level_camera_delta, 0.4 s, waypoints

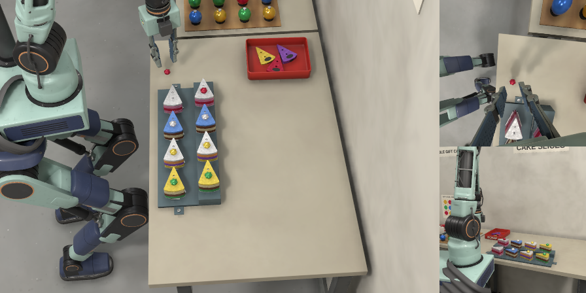R -177 1296 1218, 1 100 0, 91 0 41, 33. Base. Camera 1365, -1 82 57, 100 2 0

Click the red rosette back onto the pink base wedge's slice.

R500546502501500500500 B500500500
